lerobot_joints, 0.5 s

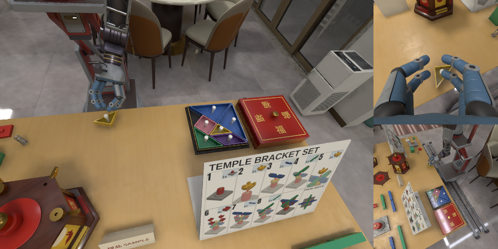R joints -41 67 136 50 -58 115, 516 126 104, 66 -28 -70, -40 -92 -1, 23, tips 18 -19 146, 18 20 147, -18 20 146, -18 -20 146. Torso joints 612. Base. Camera 955 274 623, -51 21 -83, 21 97 11
{"j1.pos": -41.5, "j2.pos": 66.9, "j3.pos": 135.6, "j4.pos": 49.9, "j5.pos": -58.3, "j6.pos": 114.6, "grip.pos": 18, "thumb_x.pos": 18.4, "thumb_y.pos": -19.0, "thumb_z.pos": 146.2, "index_x.pos": 18.4, "index_y.pos": 19.6, "index_z.pos": 146.7, "middle_x.pos": -18.4, "middle_y.pos": 19.6, "middle_z.pos": 146.2, "ring_x.pos": -18.4, "ring_y.pos": -19.7, "ring_z.pos": 146.3, "t1.pos": 612.1, "forward.pos": 0.0, "left.pos": 0.0, "turn_left.pos": 0.0}

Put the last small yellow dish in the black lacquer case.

{"j1.pos": -40.4, "j2.pos": 69.7, "j3.pos": 134.9, "j4.pos": 50.2, "j5.pos": -59.1, "j6.pos": 116.3, "grip.pos": 18, "thumb_x.pos": 18.4, "thumb_y.pos": -19.1, "thumb_z.pos": 146.2, "index_x.pos": 18.4, "index_y.pos": 19.9, "index_z.pos": 146.8, "middle_x.pos": -18.4, "middle_y.pos": 19.6, "middle_z.pos": 146.2, "ring_x.pos": -18.4, "ring_y.pos": -19.1, "ring_z.pos": 146.4, "t1.pos": 612.2, "forward.pos": 0.0, "left.pos": 0.0, "turn_left.pos": 0.0}
